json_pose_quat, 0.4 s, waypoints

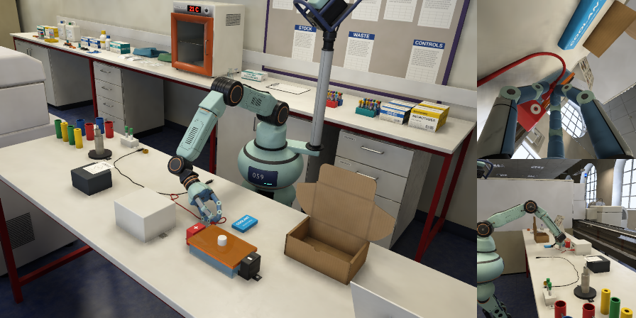R 648 -20 953, 48 77 -41, 15 39 91, 5, tips 0 -21 145, 5 1 146, -5 1 147. Base. Camera 1723 380 1697, -87 -27 -41, -32 95 5
{"arm": {"position": [0.648, -0.020, 0.953], "rotation": [0.170, 0.198, 0.817, 0.514], "gripper": 0.005, "thumb": [0.000, -0.021, 0.145], "index": [0.005, 0.001, 0.146], "middle": [-0.005, 0.001, 0.147]}, "base": [0.000, 0.000, 0.000]}

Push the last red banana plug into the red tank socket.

{"arm": {"position": [0.671, -0.031, 0.952], "rotation": [0.174, 0.195, 0.815, 0.516], "gripper": 0.019, "thumb": [0.000, -0.003, 0.136], "index": [-0.021, -0.013, 0.125], "middle": [0.022, -0.013, 0.124]}}
